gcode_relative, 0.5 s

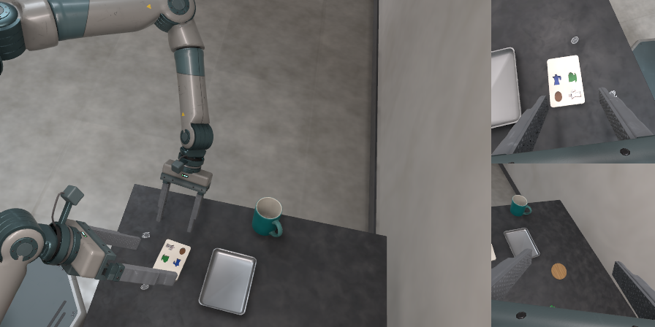R 647 -126 499, 62 50 -60, 78 -48 40, 128. L 554 213 101, 3 -50 -86, -100 -6 0, 80. Camera 889 -608 1445, -13 63 -77, 93 35 13

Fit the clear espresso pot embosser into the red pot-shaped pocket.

M2
